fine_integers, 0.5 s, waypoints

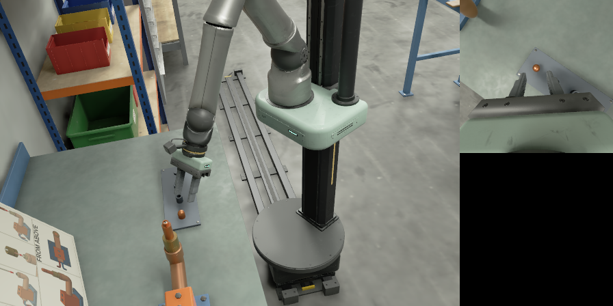R 552 99 927, 48 10 -87, 19 -98 0, 42. Base. Camera 909 881 1731, -44 -65 -62, -78 62 -10
55201,9938,92661,-29774,-2871,-7714,4205,0,0,0

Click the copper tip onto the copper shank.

57903,10478,87746,-29774,-2871,-7713,4205,1,1,0
